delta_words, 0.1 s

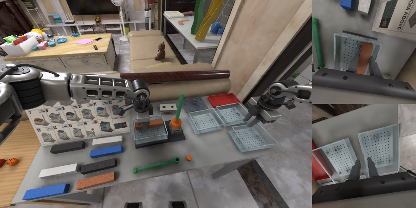R 452 476 316, 0 100 0, 14 0 -99, 22. L -58 474 307, -1 100 0, -18 0 98, 28. Base. Camera 1313, 0 74 68, 100 0 0

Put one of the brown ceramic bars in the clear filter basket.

R right 0 L down 7 tipaway 0 close 28
